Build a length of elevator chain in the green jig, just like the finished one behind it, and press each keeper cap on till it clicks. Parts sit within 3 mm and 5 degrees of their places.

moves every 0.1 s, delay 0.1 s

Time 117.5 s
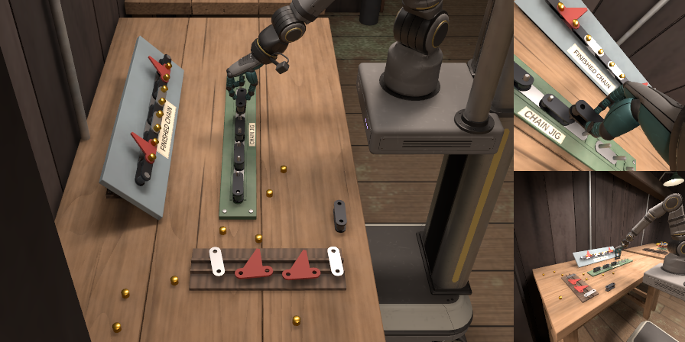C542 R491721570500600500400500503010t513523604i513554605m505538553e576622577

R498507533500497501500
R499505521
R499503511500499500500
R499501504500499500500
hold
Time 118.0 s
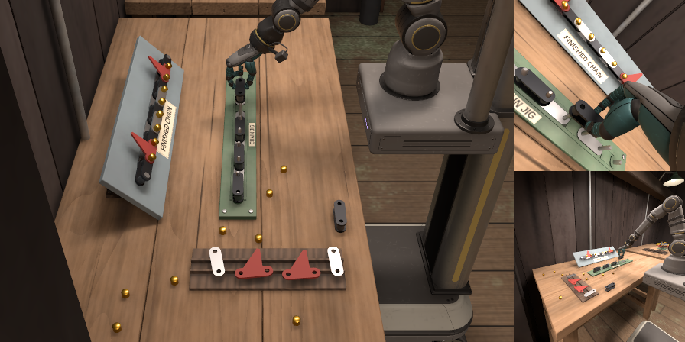C542 R491723581499600500400499500010t513523604i513554605m505538553e574622584

R500500501
hold
hold
hold
hold
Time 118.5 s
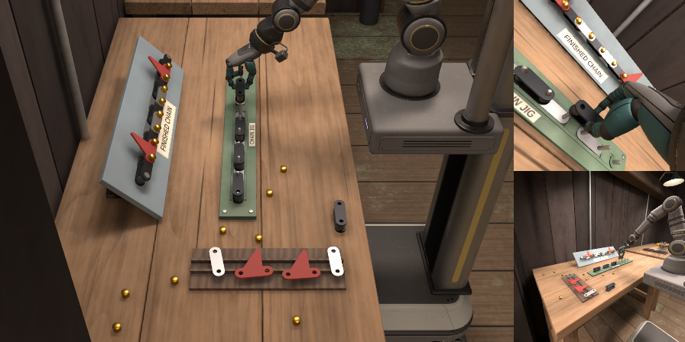C542 R491723581499600500400499499010t513523604i513554605m505538553e574622585

hold
R500499500
hold
hold
R500500500
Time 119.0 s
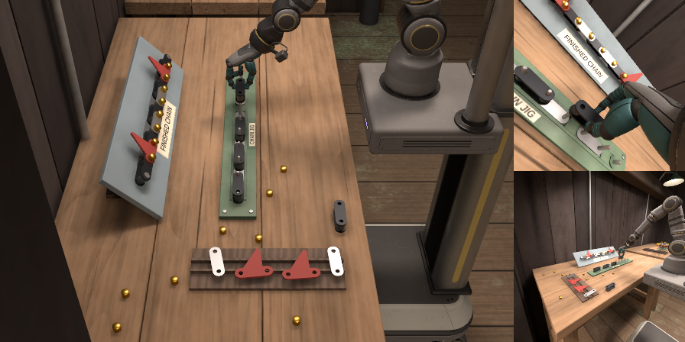C542 R491723581499600500400499499010t513523604i513554605m505538553e574622585

hold
hold
hold
R500501501
R500503500500499501500
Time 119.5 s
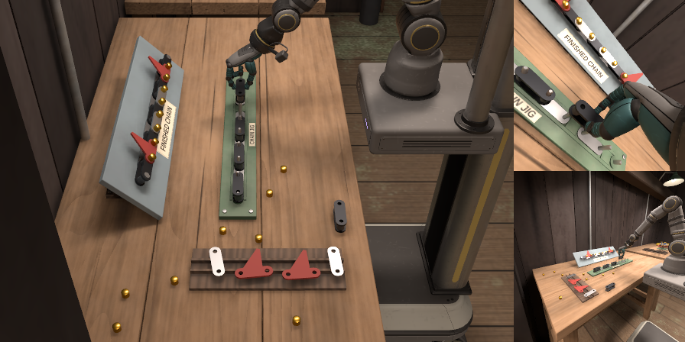C542 R491723581499600500400499499010t513523604i513554605m505538553e574622585

R500504500
R500504500
R500505500
R500506500
Rt499512497
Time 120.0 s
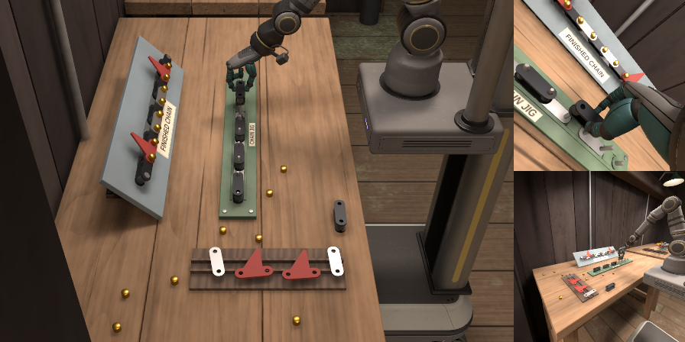C542 R491725581498600500400498499010t513523604i513554605m505538553e573623585

hold
hold
hold
R499506501
R499512501t501513496
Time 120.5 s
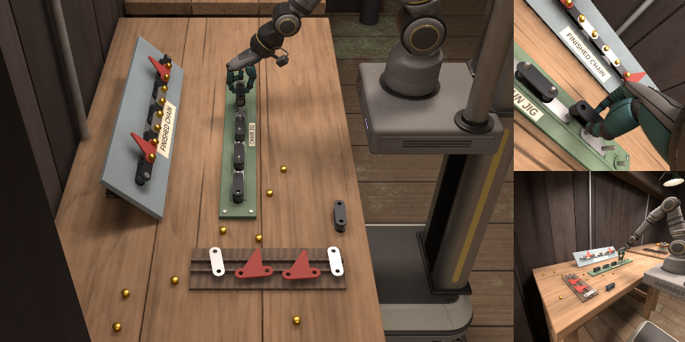C542 R491726581498600500400498499010t512523604i513554605m505538553e572623585

R500518501
R500518500
R500515501
R500510501
R500506501
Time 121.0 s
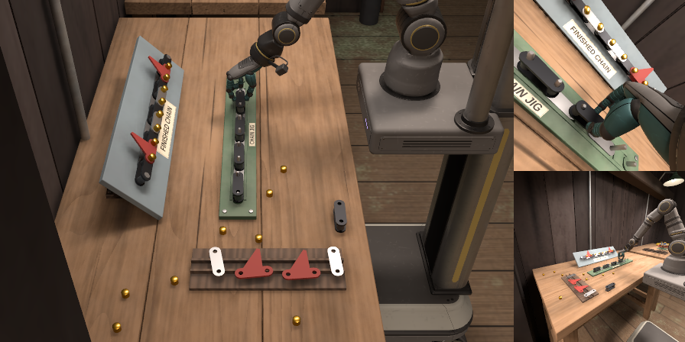C542 R491733581498600500400498498010t512524604i513554605m505538553e568625585

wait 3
Rt502509498i502490497
Rt501503499i501497499
Rt500499500i500501500
Rt499499500
Rt500498500i500501500
Rt500498500i500502500
Rt500495500i500506500m500500501
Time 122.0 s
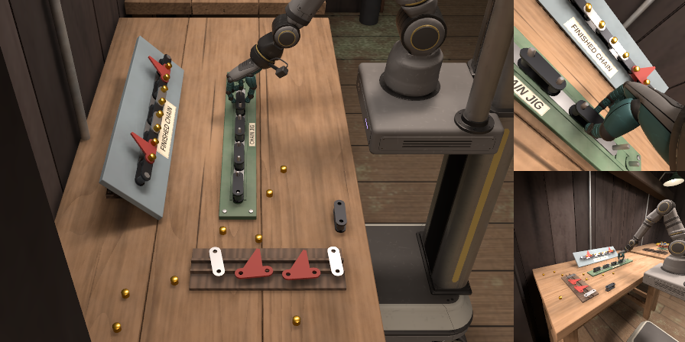C542 R491734581498600500400498499013t512521604i513556605m505538553e566626585

Ri500506500m500499504
Rt501496500m500498506
Rm500499506
R500498500m500500505
R500490499
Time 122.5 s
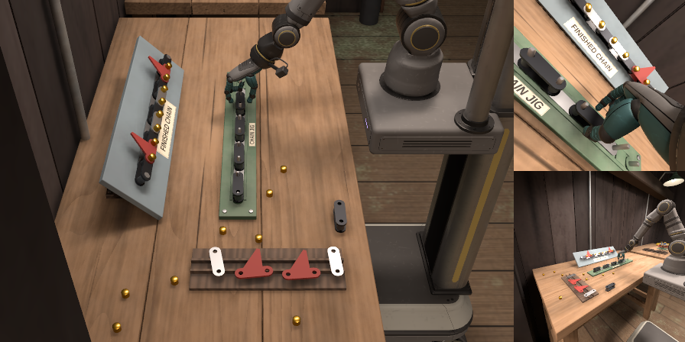C542 R491734581498600500400498499020t513516604i513562605m505536559e566626585

R502481496m500500502
R507478487
R514480477
R515486475
R510491482
